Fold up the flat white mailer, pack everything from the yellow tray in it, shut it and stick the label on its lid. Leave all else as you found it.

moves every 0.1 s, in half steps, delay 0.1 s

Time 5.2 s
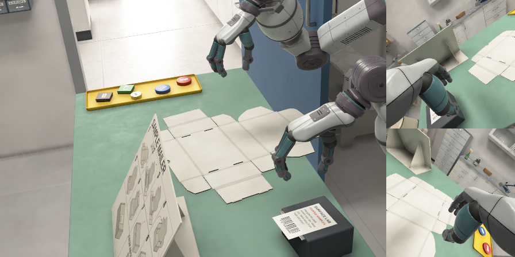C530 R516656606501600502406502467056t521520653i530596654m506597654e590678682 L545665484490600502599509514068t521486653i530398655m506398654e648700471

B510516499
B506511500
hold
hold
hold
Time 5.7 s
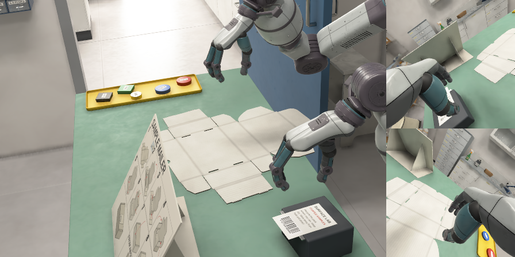C530 R515655601501600502405502467056t521520653i530596654m506597654e588678676 L544665479490600502599509514068t521486653i530398655m506398654e647700466

hold
hold
hold
hold
hold
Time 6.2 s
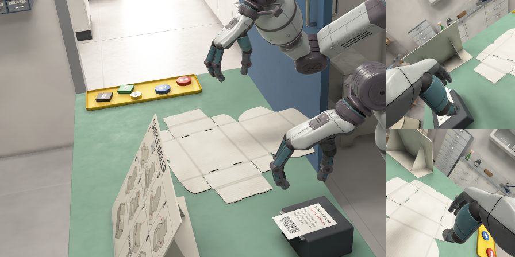C530 R515655601501600501405501467056t521520653i530596654m506597654e588678677 L544665479490600502599509514068t521486653i530398655m506398654e647700466

hold
hold
hold
R500490500e499490503 L500490500e502490495
R500474500e501472506 L500474500e503472489
R500454500499500503500e503452510 L499454498499500503500e508452486
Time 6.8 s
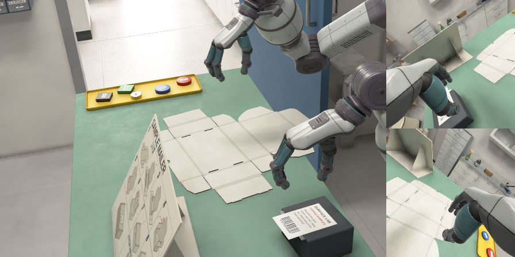C530 R515654601501600501405501467056t521520653i530596654m506597654e588675677 L544663479490600502599509514068t521486653i530398655m506398654e646697465

R500444500e505442509 L500444500e508442486
R503436501e501436506 L500436500e506434485
R500440500500500500500e505438504 L500442500500500500500e507436489
R500450500499500503500e512442505 L500452500e515442494
R500458500e516446507 L500456500501500502500e519446496
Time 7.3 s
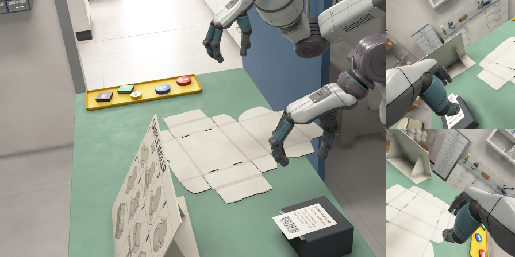C530 R515638601499600501405500467056t521520653i530596654m506597654e589658678 L544647479489599501598511514068t521486653i530398655m506398654e648680461

R500458500e516446505 L500456500e520446498
R501458502e515446503 L503458501e520444498
R502462499e518448504 L501464502e520446498
R502470499e520450503 L500472500499500498500e522448499
R500486500501500497500e526456501 L502486499e529452502
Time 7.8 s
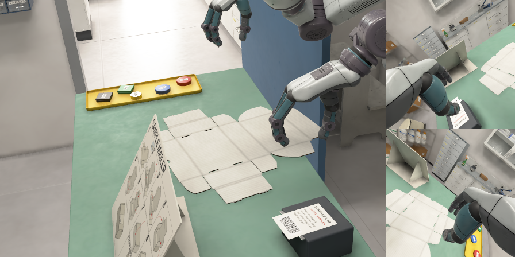C530 R515626601499600501406499467056t521520653i530596654m506597654e594644680 L544636479488599501598511514068t521486653i530398655m506398654e653665461

R498504501500500496500e526470501 L502504499501500497500e531466503
R500514500501500497500 L502516499e521488500
R500514500 L500514500501500497500
hold
hold
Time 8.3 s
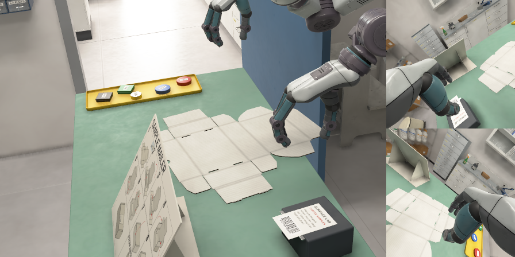C530 R515629601502600502406502467056t521520653i530596654m506597654e597641680 L544638479491600502599508514068t521486653i530398655m506398654e657661461

hold
R479530512500492500500 L516512544501508506500
R453560522498486501500 L528522585502514512500
R442576531498484501500 L531528604502516512500
R442572531498482501500 L530524605502518512500
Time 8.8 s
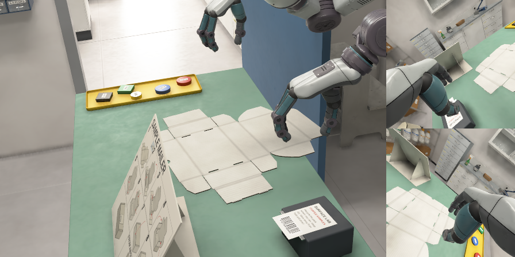C530 R509636604501600501408502461056t521520653i530596654m506597654e600643682 L548640491486599503599514507068t521486653i530398655m506397654e663667466

R442572528498482504500 L530526602502518512500
R444574527498482504500 L530530598503518514500
R444574527498482504500 L530528598503518514500
R444572527499484503500 L531528600502518512500
R442574528499484503500 L532530601502518512500
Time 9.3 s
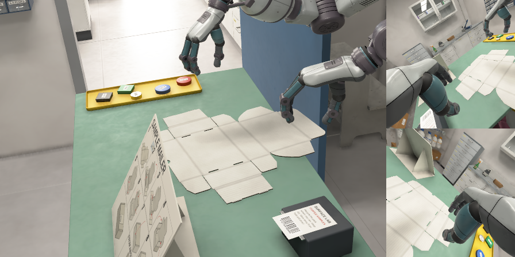C530 R493656612500600500416500446056t521520653i530596654m506597654e602644683 L555648518474596508596526491068t521486653i530398655m506397654e674677476

R442574528498482504500 L531530600504518511500
R442576528498482504500 L531530600504518511500
R444574527499482503500 L530528598503518514500
R444574527499484503500 L531530600503518514500
R447570523498484504500 L531530600505518513500
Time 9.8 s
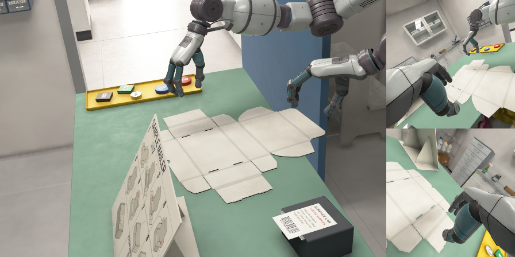C530 R478677620499600499426499433056t521520653i530596654m506597654e598644677 L563656546465592515590538477068t521486653i530398655m506397654e686684486

R467544514499490503500 L530530598504518511500
R487514505 L530530598502518512500
L531528600503518514500
R503500501 L533530599503518514500
L531530600502518512500
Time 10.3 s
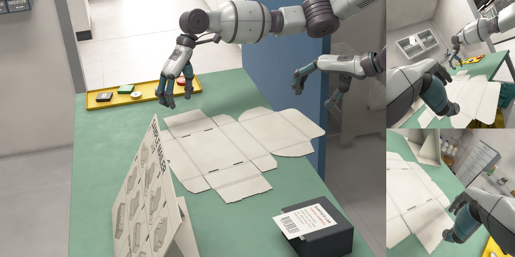C530 R472684622498600498430498429056t521520653i530596654m506597654e596643674 L571664574457587523579549464068t522486653i530398655m506397654e696688496

L527532597504518511500
L523550581503516510500
L517562559502512508500
L511544531503506505500
hold
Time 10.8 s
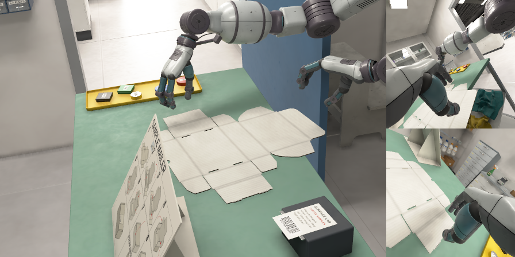C530 R472685622498600498430498429056t521520653i530596654m506597654e596643674 L577676595453583530569556454068t522486653i530398655m506397654e703690501

hold
hold
L500502500
hold
R503508501 L502518499501500502500
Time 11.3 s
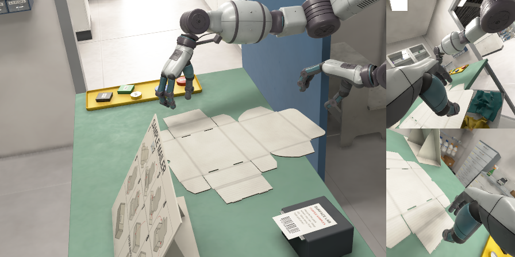C530 R472684622498600498430497429056t521520653i530596654m506597654e596643674 L577676596453582531569557455068t522486653i530398655m506397654e703690501

R504526502 L506548499502500503500
R506542503 L511574499505500504500
R509544504 L511578499507500508500
R507532505 L510578497505500509500
R504516502 L510578497504500507500
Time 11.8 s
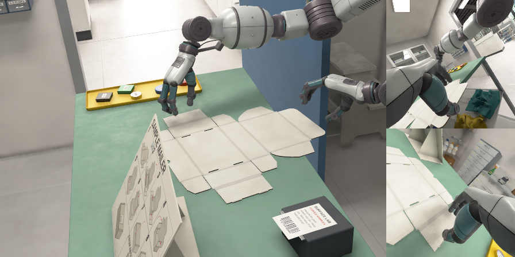C530 R474693623498600498430497429056t521520653i530596654m506597654e599647674 L579691595449579534566561457068t522486653i530398655m506397654e714689498

L509560500503500505500
L504530500
hold
hold
hold
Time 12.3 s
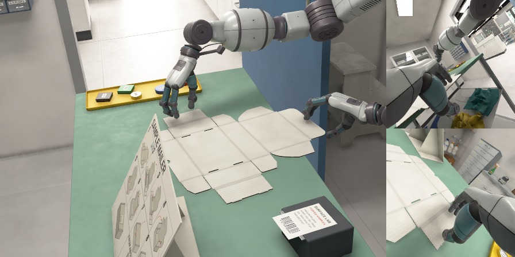C530 R474694623498600498430497429056t521520653i530596654m506597654e599647674 L580702595447577535564564458068t522486653i530398655m506397654e717689497

R500504500
R500508500
R500514500
R500514500
R500514500
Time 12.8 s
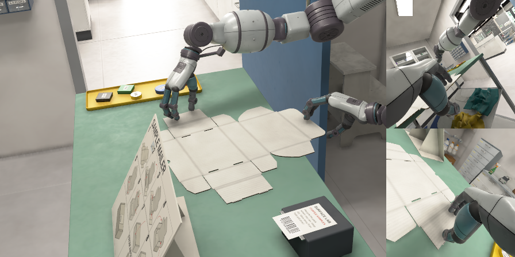C530 R474696623498600498430498429056t521520653i530596654m506597654e599647673 L580702595447577535564564458068t522486653i530398655m506397654e717689497

R498512501
R500512500
R500512500
Rt500500501
Rt500500501
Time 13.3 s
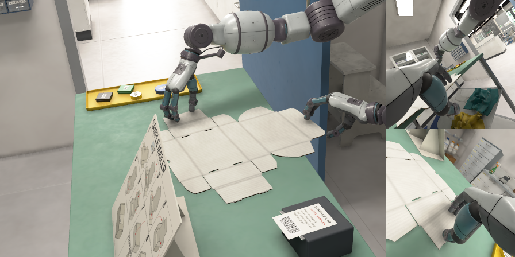C530 R474697623499600499430498429056t521520653i530596654m506597654e599647673 L581702595447577535564564458068t522486653i530398655m506397654e717689497

hold
R500516500
R500520500
R500522500
R500524500
R498526501
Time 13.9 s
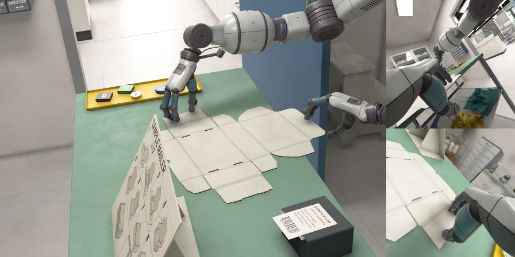C530 R474697623499600499430499429056t521520653i530596654m506597654e598647672 L581701595447577535564564458068t522486653i530398655m506397654e717689497

hold
R501526502
hold
Rt499499500
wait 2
R500526500t499499501 L469502490501500502500
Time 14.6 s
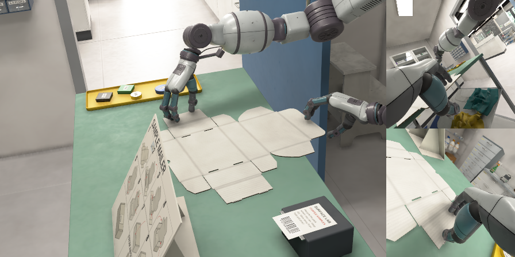C530 R474697623500600500430500429056t522520653i530596654m506597654e598647672 L581702595447577535564564458068t522486653i530398655m506397654e717689497

L443504480502500503500
L430506473502500503500
R500528500 L435500475502500503500
Rt499499500 L458474487500500500500
L481448499497500495500
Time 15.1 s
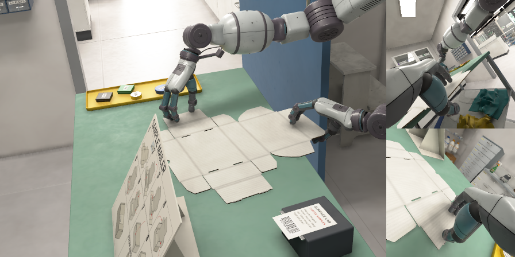C530 R474697623500600500430500429057t521519653i530596654m506597654e598647672 L567700590445575536563566459068t522486653i530398655m506397654e704688492

L490432503495500491500
R501528502 L490430503493500492500
L483428498493496492500t499500500
R501530502t499499501 L474424494495490491500
L471420493495488491500
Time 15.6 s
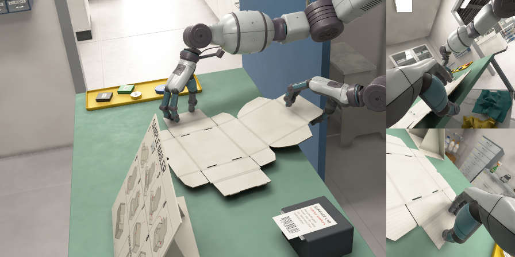C530 R474697623499600500430499429056t521520653i530596654m506597654e598647672 L564681589449580531569559458069t522487653i530398655m506397654e696688496

L472426495495490491500e445498524
L479456496497494495500e457494506
L488486500
L496502500t499499500
hold
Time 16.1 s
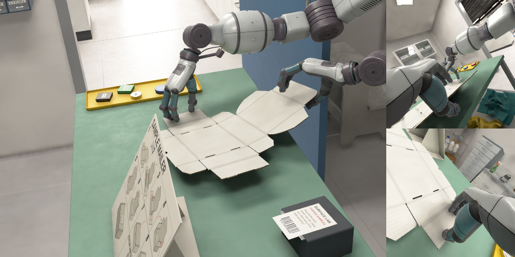C530 R474697623500600500430500429056t521520653i530596654m506597654e598646672 L561670588451583527573556461069t521487653i530398655m506397654e688688499

hold
Lt500499501
L492502502
L489504501
L490504503t500498500
Rt499498500 L492504502
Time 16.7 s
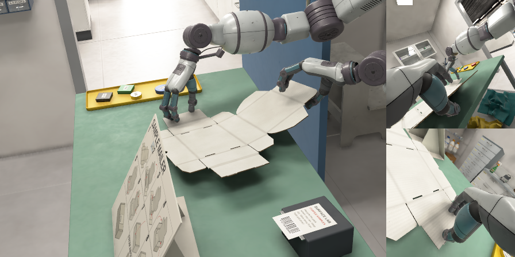C530 R474697623499600500430499429056t521520654i530596654m506597654e598646672 L561671588451583527573556461069t521487654i530398655m506397654e688688499

hold
hold
L470470492496486493500t500499499e450490496
L445436480493474488500e396474490
Rt499498500 L434420477495468487500t499500499e366456482
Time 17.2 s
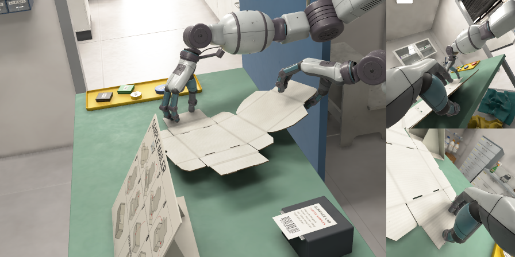C530 R474697623499600500430499429056t521520653i530596654m506597654e598647672 L557666586451584522577554465067t522485653i530398655m506397654e677685498

L434428477494468485500e363444477
R501532502 L436440476495472487500e370436473
R501532502t498499501 L435452475497476486500e384432469
L434462473497478486500t500499501e399436479
L432462474498478488500e416448506
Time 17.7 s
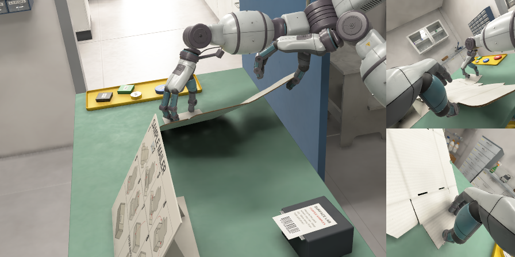C530 R474697623499600500430499429056t521520653i530596654m506597654e598646672 L541649579458591507589542485069t521487653i530398655m506397654e645669492

L431464475498478488500t500498501
L431466475498480488500
L431474475498482485500e436454518
Rt499497501 L429486471500484484500e434438494
L425492469500484484500t501498500e440440495
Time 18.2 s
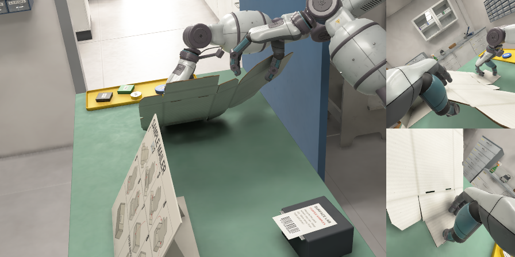C530 R474697623499600500430499429054t521522653i530596654m506597654e598647672 L524641571469595500595531502069t521487654i530398655m506397654e627656496

R503534501t499495501 L424494467500484484500e450452512
Rt499495500 L424494472500484484500e454458524
Rt500494500 L423496474501486486500e455456526
L414508470502486483500
Rt501494501 L405522466503488480500
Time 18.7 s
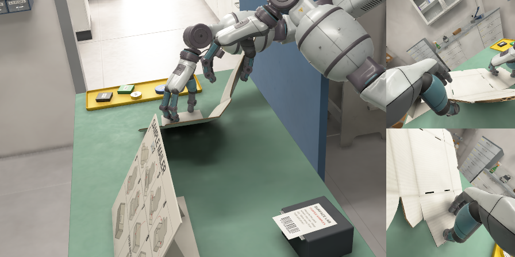C530 R474697623499600499430499429054t520522653i530596654m506597654e598647672 L506638562484599498597516516068t521486653i530398655m506397654e614643501

Rt501493501 L400526462502490478500t501498499
Ri500500501 L401528464503492480500e449426515
L409538469504494482500e453418502
Rt501492501 L415550468505498484500e457414497
Ri500501500 L420554472504500486500e458412503
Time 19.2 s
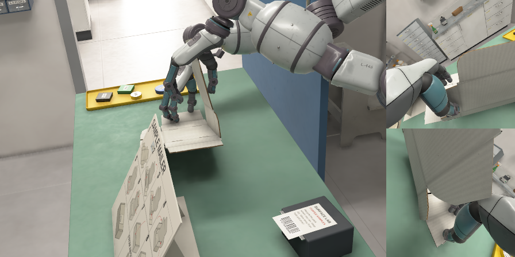C530 R474697623499600499430499429054t521521653i530595655m506597654e598647672 L483647553506600501597494523069t521487653i530398655m506397654e601623506

L422550473505500488500t502498501e460408518
L433552476e469426522
Rt501492501 L443552480500500504500e482452517
L451558482499500510500t500498500e487470521
L451558482499500510500e487474535
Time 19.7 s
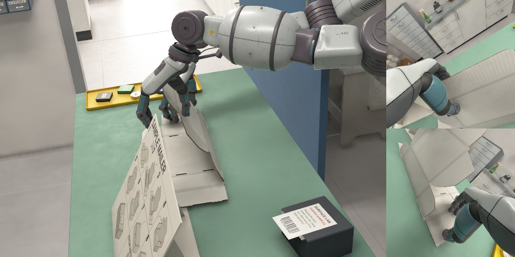C530 R474697623499600500430499429055t522521653i530596655m506597654e598646672 L466660546513599502596487523068t523486653i530398655m506397654e593603514

Rt501491501 L461540488498500508500t499499500e493480532
Le498496508
L501492506499500507500t498500500
L519470510499502510500e514516411
R505532502 L532462512498502508500e515510404
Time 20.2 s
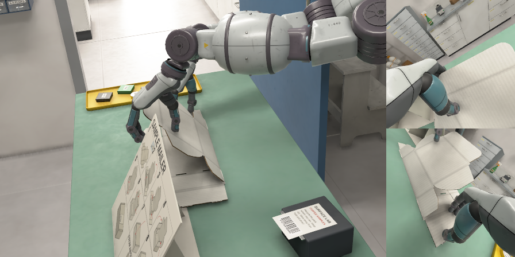C530 R473697623499600500430499429056t522521653i530596655m506597654e598646672 L462664545507600501597493523068t521486653i530398655m506397654e593602510

Rt500491502 L540454519498502508500e518506414
L550448527499504510500e522508416
L556432530498504513500
L563436531498504513500t501500500
Rt500491500 L572444533497504511500
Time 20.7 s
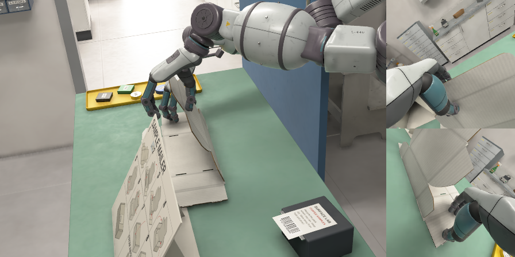C530 R473697623499600499430499429056t522520654i530596655m506597654e598646672 L475647550494600499598506521068t521486653i530398655m506397654e599604487

R505536504 L574448534497502511500
L573448535497500511500e515494457
Rt500491500 L570446534498500508500e513500470
L561434530496500509500e509500479
R505534504t500491500 L548424523497500511500e503486485
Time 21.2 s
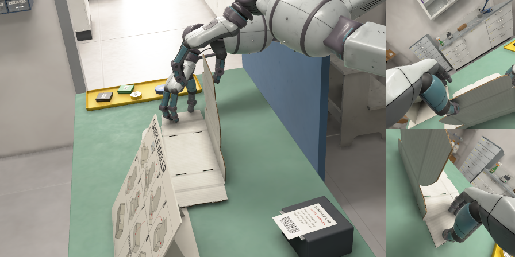C530 R473697623499600500430499429056t521520654i530596655m506597654e598646672 L495631557482598496596518520068t521486653i530398655m506397654e603604476

L530434517498500508500
L510466510t500501500
L498496505
Rt501491500 L495504503499502498500
R505534504
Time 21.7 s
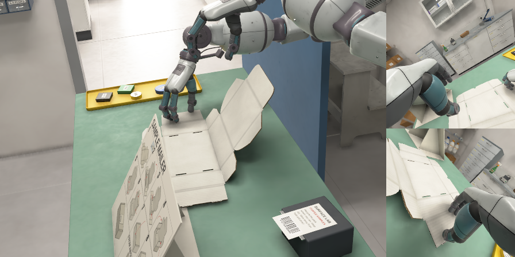C530 R473697623499600500430499429056t521520653i530596655m506597654e598646672 L501620560477597495595524520068t521486653i530398655m506397654e603601475

hold
hold
R505534504
Ri500499499
Rt500491501
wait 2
R508490514500490504500t500499501i500498501m500497500 L524510470500504500500t500503500i500497500m500497500
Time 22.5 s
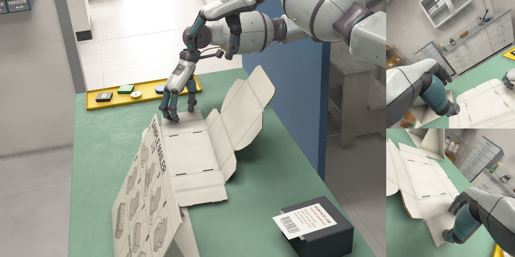C530 R473697623499600500430499429056t521520653i530595654m506597654e598646672 L501620560477597495595524519068t521486653i530398655m506397654e603601475

R510446522503480505500t500504501i500494501m500493500 L554514437499510498500
R514408520504474507500t500511500i500491500m500491500 L569512419501514497500e563510400
R522396510507470508500t500512500i500494500m500495500 L574504419501514497500e569502403
R530414508510466506500t500505500i500496500m500496500 L574514419501514497500e575508409
R530428508511464503500t500504500 L571520423502514495500e579510412
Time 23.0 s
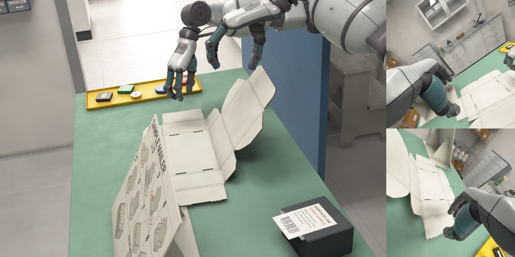C530 R478676627492600505449501414038t522529654i530587655m506588654e597639680 L518622541476597497597524508074t521489653i530395655m506395654e619605451

R527436508511464503500t500506499i500494499m500496500 L567520423502514495500e582506414
R528438505511466503500t500501500i500499500m500499500 L568522425500514496500e587502418
R531436503511466503500i500501500 L570522426500514496500e592500423
R533432502511466503500t500498500 L575522425502512495500e597496427
R533436502511466503500 L576528427502512495500
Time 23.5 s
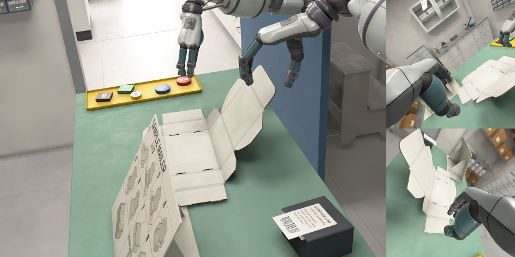C530 R485657629484598512479508403035t521530653i530585655m506585654e594631686 L537626521478598500598522496074t521489653i530395655m506395654e643605429

R535442501511464503500 L574532433500514496500
R538450499511464503500 L575538437500514496500
R542456497513466502500 L577540440502514496500
R549464493513466502500 L579542444502512496500
R552468491512466505500 L580544446500512496500e609474457
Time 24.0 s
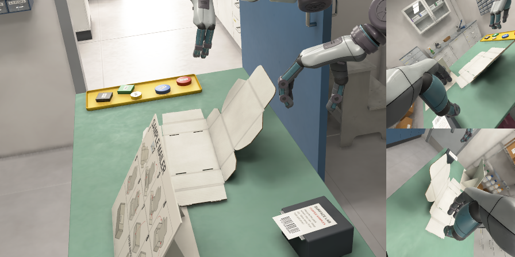C530 R495642628475596515510518402035t521530653i530586655m506585654e594625691 L557635504480598502597520484074t521489653i530395655m506395654e672603414

R558478488512466505500 L580546446500514496500
R560484489511466503500 L580544446502514496500
R562486488511464503500 L580544446502512496500
R565488484513464502500 L573540450500510496500
R565490484513466502500 L545526470500508496500
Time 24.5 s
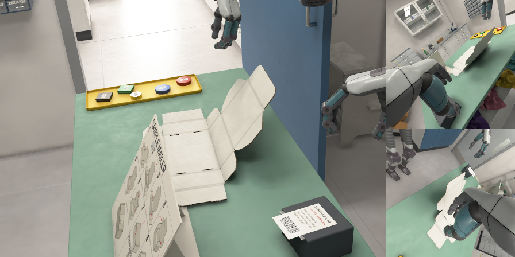C530 R511636624464592515539530413035t521530653i530586655m506585655e597623696 L578646490483598504594518473074t521489653i530395655m506395654e701594407

R565492484511466503500e510480526 L515512489
R563494485511466503500e510466534
R561492486511466503500e507468528
R565490484511464503500e505462529
R567492480511464503500e505464525
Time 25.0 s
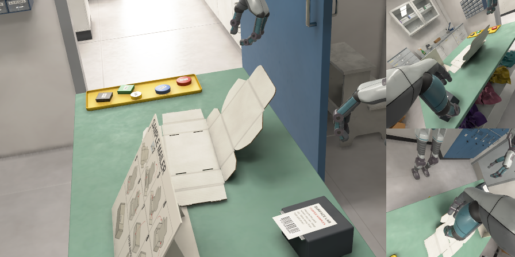C530 R528633620455589512562541433035t521530653i530586655m506585655e599615704 L580648489484599505594517471074t521489653i530395655m506395654e704593406

R567494480512466505500
R566500479512466505500e503478514
R565506477511466503500e499472514
R565506472511466503500e497482506
R567512469511466503500e495490498
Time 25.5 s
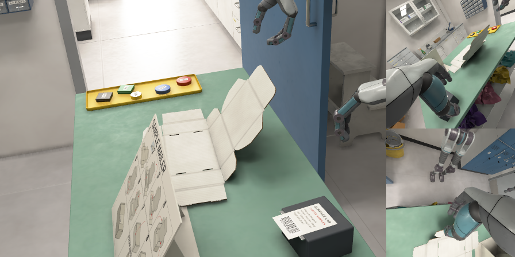C530 R546633613447585506577550461035t521530653i530586655m506585655e600609708 L580648489484599505594517471074t521489653i530395655m506395654e704593406

R568518466511466503500e492482498
R569522463511466503500e489490493
R569524459511466503500e484504484
R569526459511464503500e479496480
R567526460512466505500e477490479
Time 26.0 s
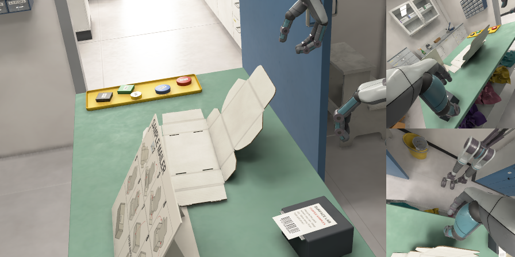C530 R564639603443582497582557493035t521530653i530586655m506585655e596607705 L580648489484599505594517471074t521489653i530395655m506395654e704593406

R567524460510466506500e472484475
R563524462509468504500e473492472
R538514478505480502500e482500480
R512504493
R501504502
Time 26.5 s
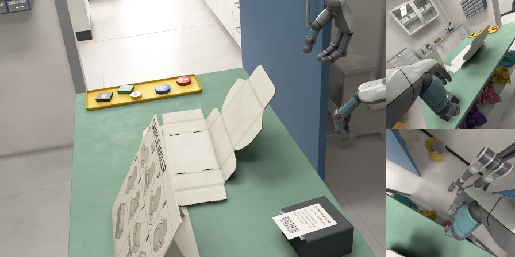C530 R576643595441580490579560515035t521530653i530586655m506585655e591605699 L580648488484599505594517471074t521489653i530395655m506395654e704593406

hold
hold
hold
L502502499
L505500497
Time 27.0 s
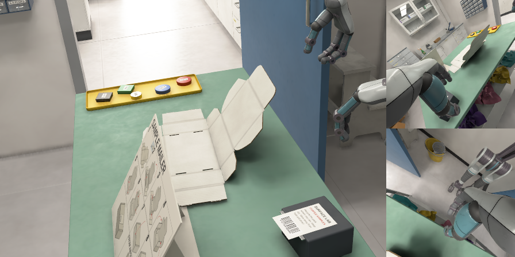C530 R576643595441580490579559514035t521530653i530586655m506585655e591605699 L580648489484599505594517471074t521489653i530395655m506395654e704593406

hold
hold
hold
hold
B504501499
B514505498
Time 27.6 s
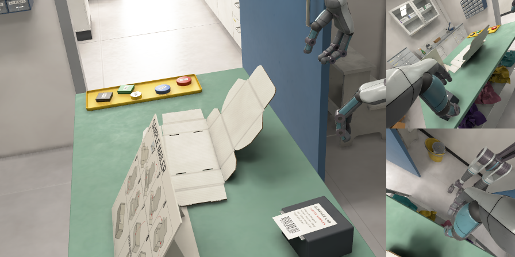C530 R576643595441580490579560514035t521530653i530586655m506585655e590605699 L581648488484599505594517471074t521489653i530395655m506395654e704592406

B528510495
B541515493
B550518491
L489508493502500499500 B554519491
B553518491
